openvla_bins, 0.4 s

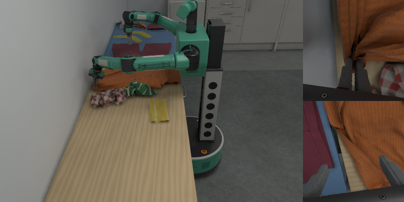R -178 -500 2225, 3 83 56, -2 56 -83, 91. L -438 -131 2083, -22 80 56, 96 29 -4, 6. Base. Camera 1896, -3 -82 -57

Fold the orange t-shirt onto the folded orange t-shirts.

128 128 128 128 128 128 210 128 107 124 132 114 121 17 128 128 128
